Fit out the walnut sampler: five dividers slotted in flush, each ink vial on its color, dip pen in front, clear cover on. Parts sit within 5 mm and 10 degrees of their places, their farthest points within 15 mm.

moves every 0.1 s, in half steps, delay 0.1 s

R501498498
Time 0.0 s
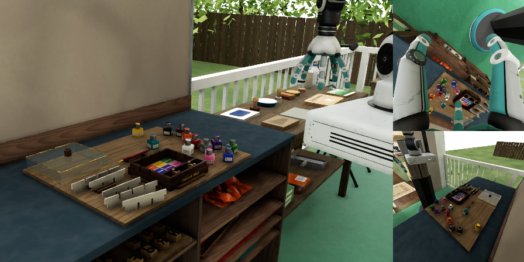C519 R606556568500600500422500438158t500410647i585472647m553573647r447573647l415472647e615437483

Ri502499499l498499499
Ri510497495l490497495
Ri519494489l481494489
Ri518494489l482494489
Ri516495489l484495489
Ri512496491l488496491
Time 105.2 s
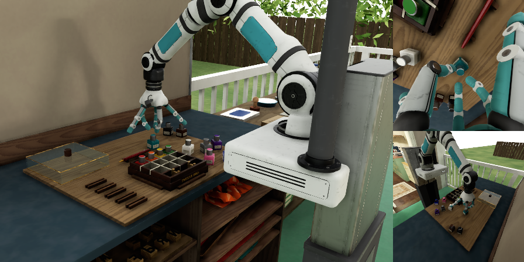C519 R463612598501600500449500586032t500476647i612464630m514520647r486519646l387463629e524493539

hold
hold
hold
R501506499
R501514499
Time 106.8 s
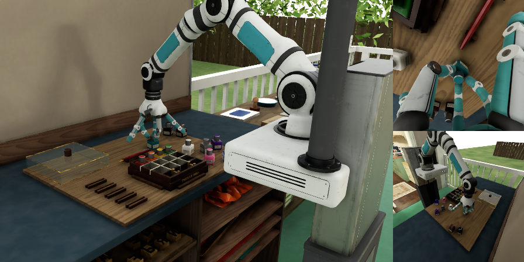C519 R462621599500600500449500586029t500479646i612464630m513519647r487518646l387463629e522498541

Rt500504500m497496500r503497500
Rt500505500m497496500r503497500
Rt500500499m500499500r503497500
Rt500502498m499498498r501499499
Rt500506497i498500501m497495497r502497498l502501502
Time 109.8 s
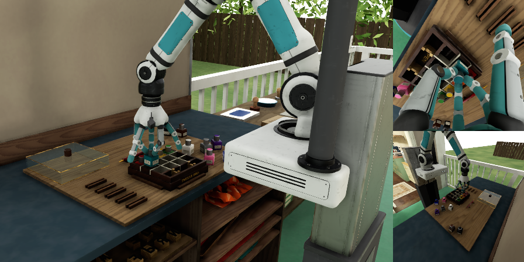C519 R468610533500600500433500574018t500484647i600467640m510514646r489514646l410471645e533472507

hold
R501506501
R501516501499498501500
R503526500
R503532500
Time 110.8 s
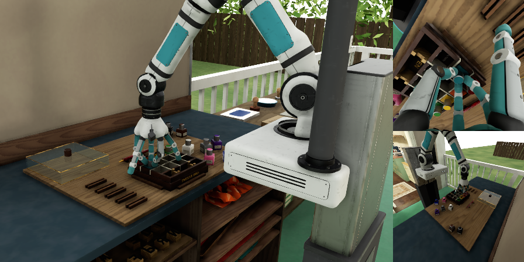C519 R468619533499600499432500573019t500484646i600467640m510515647r489515646l410471645e527476510

R504494502t500499500m501500500r499501500
R503484500t500499500m500501500
R504472502t500499500m500501500
R515464508500498500500t500495500i501500499m502504500r497503500l499499499
R530464516500492500500t500494500i507498495m503504500r497504501l488496493
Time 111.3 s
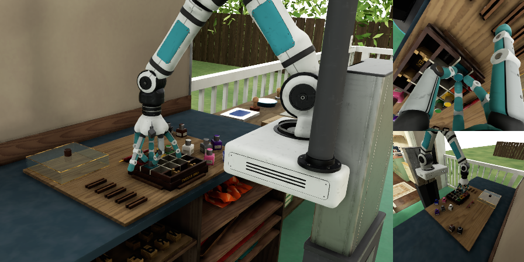C519 R468616533499600499432500573022t500482647i600467640m511516647r488516646l410471645e529475509

R552478531500484500500i508498494r498503501l487496492
R571492543500478500500i509497493l487496492
R582498550500476500500i506498494l488496491
R585498550500476500500i505498496l490496492
R587498551501474499500i504499496l492497493
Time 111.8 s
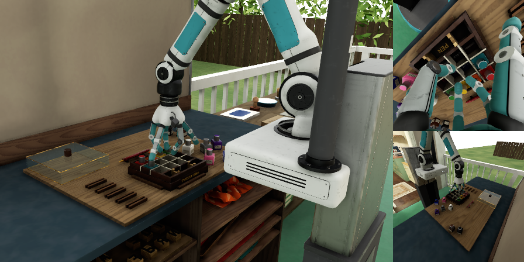C519 R483611543499600499421500562032t500476647i609465633m514520647r486519647l395466636e540470510

R587498551501474499500
R587498551501474499500
R587500551501474499500
R587498551501474499500
R587498551501474499500
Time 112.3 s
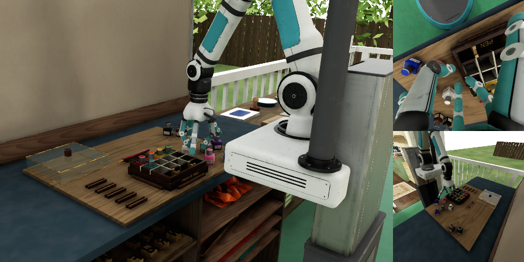C519 R507611557499600499408500540032t500476647i612464629m514520647r486519647l387463629e550467514

R587498551501474499500
R584498551501474499500
R573500542501478499500
R558502534501482499500
R536510522501490499500
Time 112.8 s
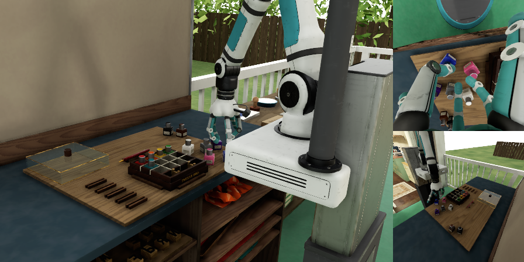C519 R529611570499600500401499517032t500476647i613464629m514520647r486519647l387463629e558466518

R517516509501496499500
hold
hold
R501498499500500500500
R501500499
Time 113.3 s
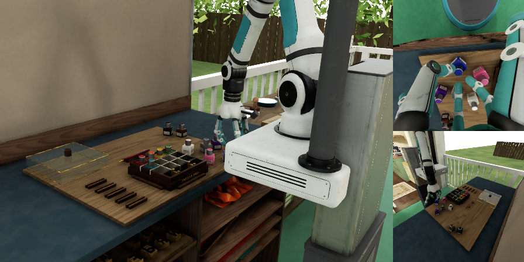C519 R534614573500600500401500512032t500476647i613464629m514520647r486519647l387463629e559467521

hold
hold
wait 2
R500498500
hold
hold
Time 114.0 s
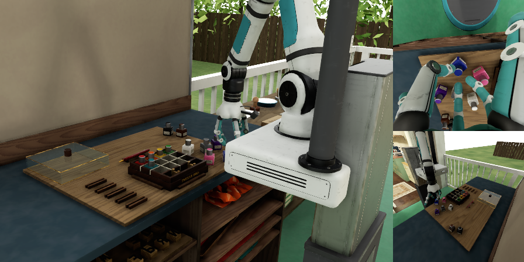C519 R534614573500600500401500512032t500476647i613464629m514520647r486519647l387463629e559467521

hold
R501506499
R501514499
R500522500
R500526500
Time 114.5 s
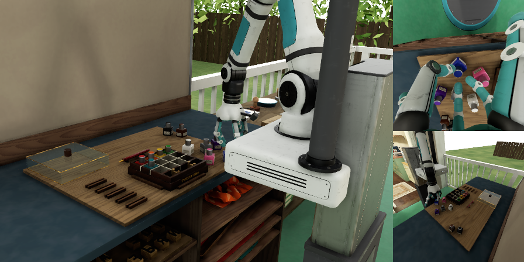C519 R534616573500600500401500512032t500476647i613464629m514520647r486519647l387463629e558468522

R500522500
R503516500
R503508500
hold
hold
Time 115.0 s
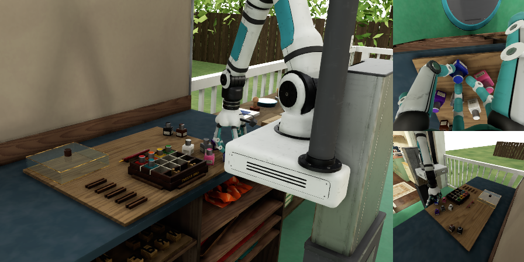C519 R534621573500600500401500512032t500476647i613464629m514520647r486519647l387463629e556470527

Rt500502500m499498500r501498500
Rt500505500m497495500r503496500
Rt500505500
Rt500505500m497495500r504496500
Rt500505500m496495500r504496500
Rt500505500m496495500r503495500
Rt500501499m496495499r500499499
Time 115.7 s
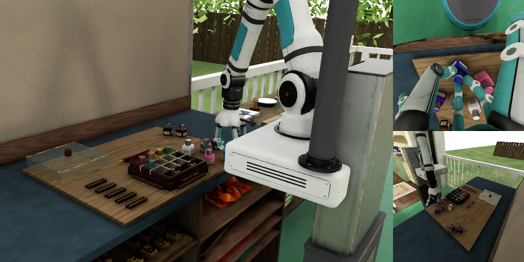C519 R534621573500600500401500512020t500482647i613464629m511514647r489515647l387463629e556470527

Rt500504498i499500501m498497498r502497498l501500501
Rt500508496i495501504m496495496r504495496l504502504
Rt500507497i494502505m498497497r504496497l506502505
R501496499t500506497i494502505l506502505
R501486499t500505497i494502505l506502505
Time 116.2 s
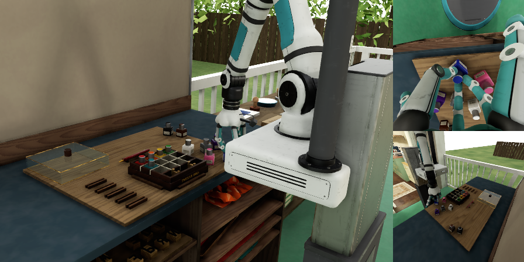C519 R534621573500600500401500512018t500483647i609465632m509513647r489514647l390464632e556470527

R501470499i494502504l506502505
R497446497i494502504l506502505
R490430492500504500500i494502504l503501502
R471436483500510500500t500506497m497495497r503495497
R450452472500518500500t500507497i495501503
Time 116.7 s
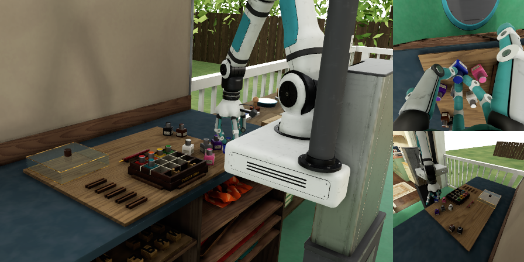C519 R533610573500600500401500513018t500483647i601467638m510513647r490514647l398467638e560466518

R431474462500524500500i494502503r504494497l499500499
R419490458500528500500t500507496i494502503m496495497
R416498455499530501500i495502503l497499498
R416500455499530501500
R415500453499530501500i497501502l497499498
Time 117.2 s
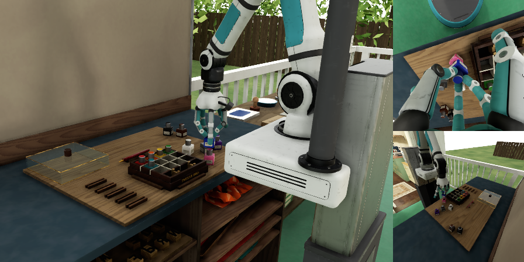C519 R513604562501600500407500536018t500483647i593470643m509513647r490514647l404469642e556465511

R415500453500530503500
R417500453500530503500
R416498455499530501500
R417498456499530501500
R424502458499528501500
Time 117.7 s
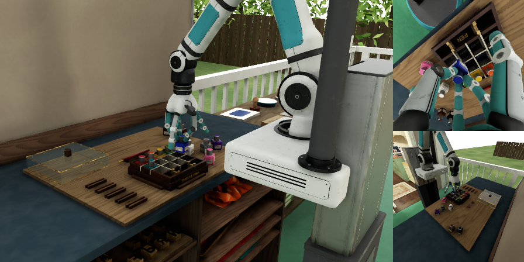C519 R489604549501600500421500561018t500483646i590471644m509513647r490514647l402468642e546467509

R444510467500522503500
R464518478500514503500
R483522491499506501500
R496522498
R503514500
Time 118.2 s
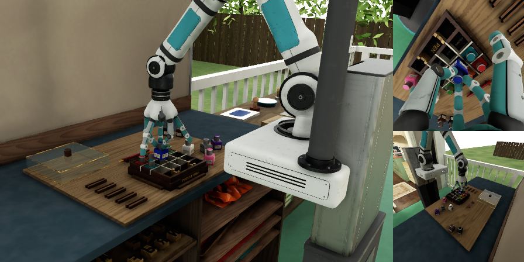C519 R474608542500600500433500574018t500483646i590471644m509513647r490514647l402468642e537471509

hold
hold
hold
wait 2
R504498502
hold
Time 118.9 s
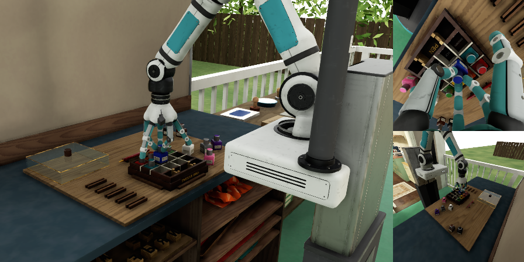C519 R474610541500600500433500574018t500483646i590471644m509513647r490514647l402468642e536472510

hold
hold
R501500501503500500500
R500504503504498499500
R501512501504498499500
